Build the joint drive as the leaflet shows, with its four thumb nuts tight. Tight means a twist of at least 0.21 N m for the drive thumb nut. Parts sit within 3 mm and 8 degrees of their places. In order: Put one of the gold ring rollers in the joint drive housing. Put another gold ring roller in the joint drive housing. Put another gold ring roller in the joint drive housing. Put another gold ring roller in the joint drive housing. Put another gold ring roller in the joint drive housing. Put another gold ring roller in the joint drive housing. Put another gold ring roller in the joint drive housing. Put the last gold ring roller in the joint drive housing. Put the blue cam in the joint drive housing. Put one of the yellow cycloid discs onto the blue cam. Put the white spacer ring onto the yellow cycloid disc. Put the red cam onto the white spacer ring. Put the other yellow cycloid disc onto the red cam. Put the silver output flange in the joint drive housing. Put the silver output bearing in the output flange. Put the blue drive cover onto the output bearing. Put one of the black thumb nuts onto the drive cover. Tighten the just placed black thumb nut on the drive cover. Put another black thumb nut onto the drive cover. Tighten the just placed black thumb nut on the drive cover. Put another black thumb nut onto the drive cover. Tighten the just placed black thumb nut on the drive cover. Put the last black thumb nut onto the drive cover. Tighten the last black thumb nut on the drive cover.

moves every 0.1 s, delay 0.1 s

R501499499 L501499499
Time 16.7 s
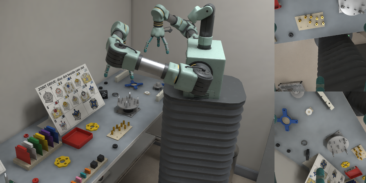C528 R533662704500600500482500402142t500418647i571541647m429541647e587637732 L478665617500600500517500598142t500582647i571459647m429459647e480613547

R501501499 L501501499
R501507499e498510500 L501507499e500509502
R501517498e499518500 L501517498e500518501
R501527498e500527500 L502527498e500528501
R502535498e502533500 L501534498e499534501
R502532499e501532500 L501532499e499533502
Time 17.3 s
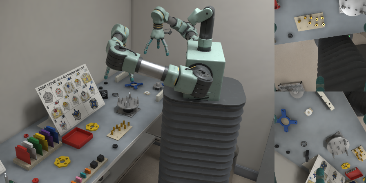C528 R533666704501600500482500402142t500418647i571541647m429541647e587641732 L478670617500600500517500598142t500582647i571459647m429459647e480617547

R502527499e500529500 L501527499e500529502
R501525499e498527500 L501525499e500527502
R501524498e498526500 L502523498e500526502
R502523498e498526500 L501522498e500525502
R501520498e498524500 L501520498e501523502
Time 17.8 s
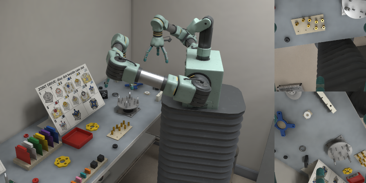C528 R533680704500600500482500402142t500418647i571541647m429541647e588654732 L478683617500600500517500598142t500582647i571459647m429459647e479631547

R501514499e496521500 L501514499e502519502
Le502511502
L501501499
hold
hold
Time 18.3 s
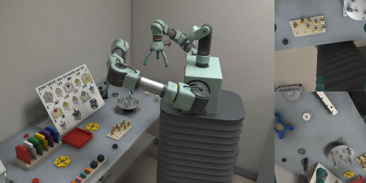C528 R533684704500600500482500402142t500418647i571541647m429541647e587660732 L478688617500600500517500598142t500582647i571459647m429459647e480635547

hold
hold
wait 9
R498501493t500501500i499500500m501500500 L502499493500497500500
R494503486501499501500t500506502i492496503m508496503 L503498485501494501500
R486506472501497501500t500503500i497499500m503499500e471505499 L504498471501487501500e497502487
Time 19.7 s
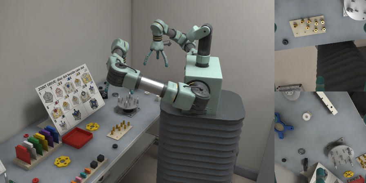C528 R533684704500600500482500402142t500418647i571541647m429541647e587660732 L478688617500600500517500599142t500582647i571459647m429459647e480635547

R479509460500495501500t500506502i492495503m508495503e457505496 L505497457501480500500
R472511448500494500500t500516503i480488504m520488504e443506494 L506498444500473500500
R468513441500494500500t500504499i498498498m502498498e433506489 L507497435501469500500
R466514438500494500500t500506498i497498497m503498497e429505484 L508498431500467500500
R466515437500494500500t500499499i501501499m499501499e429502479 L509497430500466499500
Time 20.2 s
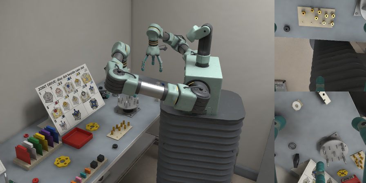C528 R524689690500600500488500401113t500432650i554531651m446531651e570662731 L479687601499600501490499599142t500582647i571459647m429459647e478637530

R467515437500493500500t500497499i503502498m497502498e431499475 L509496429500466499500
R467515437499493500500t500504499i496498499m504498499e434497471 L509496430500466499500
R467516437499493501500t500511498i495497498m505497498e435501465 L509497429499466500500
R466515437499494501500t500513499i492495499m508495499 L509498429499466499500
R466515437500494501500t500510500i492495500m508495500 L508497429499466500500
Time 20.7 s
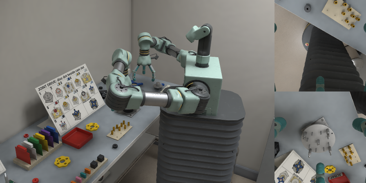C528 R509696663500600500498500400108t500438647i554531647m446531647e537662718 L482686570499600501442499581142t500582647i571459647m429459647e485641498

R466515437500493500500t500506500e442505454 L508498429500466499500
R466516437500493500500t500504500i496498500m504498500e446505450 L508497430500466500500
R466516438500493501500t500505500i493496500m507496500e451503447 L509497430500466499500
R466515438500494501500t500506500i491495500m509495500 L509496431499466500500
R466515439499493501500t500508500i490494500m510494500 L509496431499466500500
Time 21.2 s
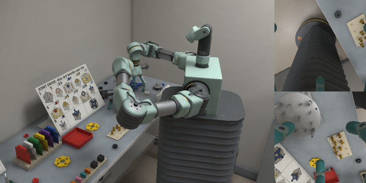C528 R496702640501600501506501400091t500447647i546527647m454527647e519663703 L484686545500600501413499550142t500582647i571459647m429459647e497645478

R466516439499493500500t500509500i491495500m509495500 L509497431499466500500
R466516439499493501500t500511500i493496500m507496500 L508498432500466500500
R466516439500493501500t500511500 L508497436500468500500
R466516439500493501500t500507500i492496500m508496500 L507497442500471499500
R467518440500493501500t500511500i490494500m510494500 L507497456499478499500
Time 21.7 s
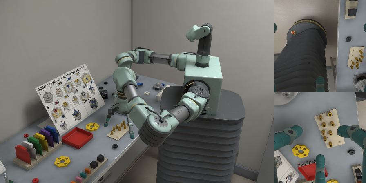C528 R481708616500600501516501401063t500461647i534520647m466520647e503665680 L486685517499600501400499505142t500582647i571459647m429459647e518648458

R468521443499492501500t500507498i489494497m511494497 L505498470499484500500
R472531451499492501500t500502500i497498500m503498500 L503498485
R478542461499493501500t500507500i494496500m506496500 L502498494
R486550476499493501500t500510501i493496501m507496501
R494551488500494501500t500511500i491495500m509495500e503537483
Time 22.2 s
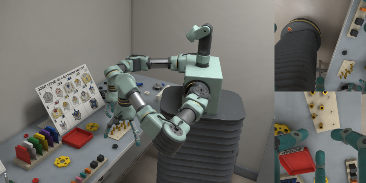C528 R468719594500600501526501403042t500470646i525514646m475514646e497669657 L488685504500600501401500483142t500582647i571459647m429459647e528650452

R499541497500495501500t500505500i495497500m505497500
R501531501t500502499i497498499m504498499
R501525501t500509496i489494494m511494494e503514499
R501525501t500503499i496498498m504498498e503512499
R501525501t500506498i491495496m509495496e503510500
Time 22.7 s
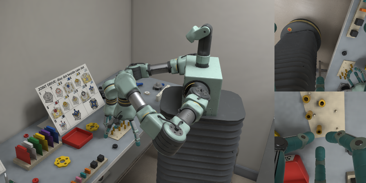C528 R466735591500600501532501405019t500482645i515508645m485508645e498681653 L488684504500600500401500483142t500582647i571459647m429459647e528651452

R501522501t500508496i489494494m511494494
R501514501t500496502i505503503m495503503
R502507501m491505505
Rt500491505i511507506m489507506
hold
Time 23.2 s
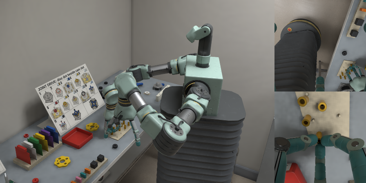C528 R466743591500600501532501405012t500484645i511507644m489507645e498683653 L488684504499600500401500483142t500582647i571459647m429459647e528650452

Rt500499501i502501501m498501501
Rt500501500
hold
hold
R501497502 L502497502
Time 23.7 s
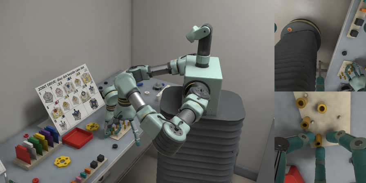C528 R466744591500600501532501405022t500481647i517510647m483510647e499684653 L488684504500600500401500483142t500582647i571459647m429459647e528651452

R502497502
hold
R502497501
L502498501
hold
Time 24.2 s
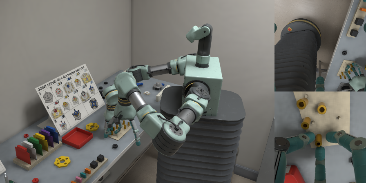C528 R467743591500600501532501405022t500481647i516510647m483510647e499684654 L488684505500600500401500483142t500582647i571459647m429459647e528650452

hold
Rt500506500i495497500m506497500
hold
Rt500506500i495497500
Rt500506499i495497499m506496499
Rt500506499i495497499m506496499
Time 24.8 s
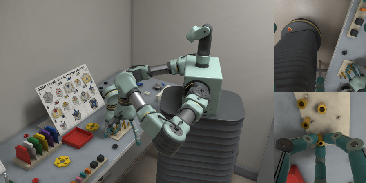C528 R467743591500600501532501405011t500487647i512507647m488507647e499684654 L488684504500600500401500483142t500582647i571459647m429459647e528650452

Rt500502499i498499499m502498499
Rt500505497i493496496m507496495
Rt500509495i488493493m512493492
R501498501t500512494i486492491m515492490
R501492501499500500500t500511494m514492491
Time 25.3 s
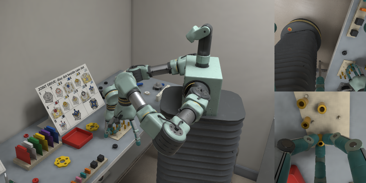C528 R467743591500600501532501405007t500489647i510506646m490506647e499684654 L488684504500600500401500483142t500582647i571459647m429459647e528650452

R501482501i487492492
R501467502m514492492
R502453503
R504442506500499499500
R506436512
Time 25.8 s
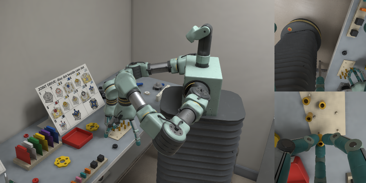C528 R467733591499600500532500405006t500489646i510506646m490506647e498679655 L488684504500600500401500483142t500582647i571459647m429459647e528650452

R512440524
R517449537500499500500
R523466550
R527480558500498500500
R530492563500498499500
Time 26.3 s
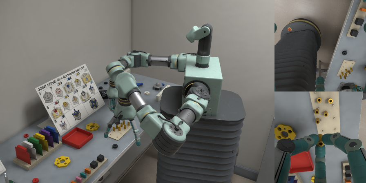C528 R472713603499600500533500406006t500489646i510506646m490506647e498664666 L488684504500600500401500483142t500582647i571459647m429459647e528650452

R530496564500498499500
R530498565500498499500e530505559
R530499564500498499500e534504558
R531500565500498500500
R531500565500498500500
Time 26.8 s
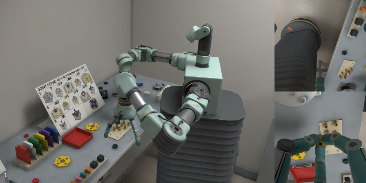C528 R484712628500600499536499407006t500489646i510506646m490506647e509664690 L488684504500600500401500483142t500582647i571459647m429459647e528650452

R530499565500498500500
R529499564501497500500
R527500558
R524502549
R517505534500499499500
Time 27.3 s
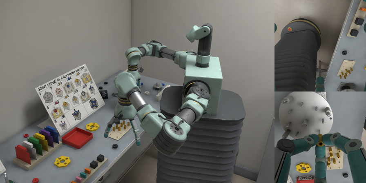C528 R495712653500600500539500408006t500489646i510506646m490506647e528664712 L488684505500600500401500483142t500582647i571459647m429459647e528650452

R511506521
hold
R502502504
hold
hold
